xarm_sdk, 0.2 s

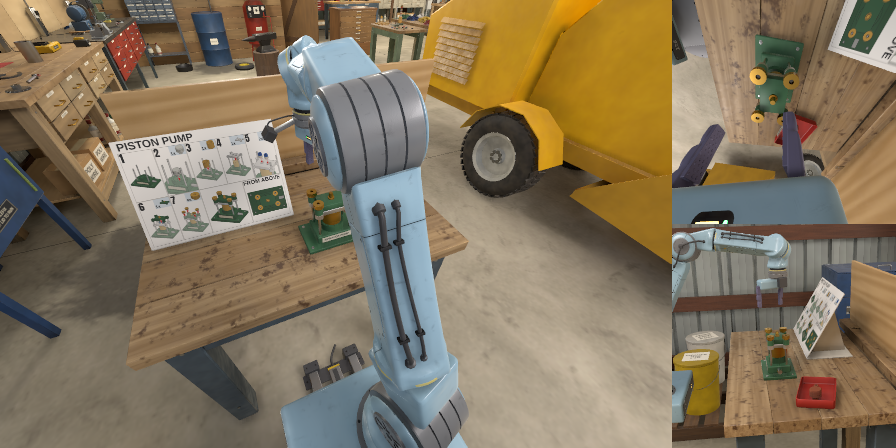R 557 -5 256, 0 0 -100, 93 37 0, 72. Base. Camera 16 153 572, 67 -28 -69, -38 -92 0
arm.set_servo_cartesian([557.4, -4.8, 255.9, 179.7, 0.1, 111.7])
arm.set_gripper_position(850)
base.move(0.0, 0.0, 0.0)

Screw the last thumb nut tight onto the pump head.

finish()
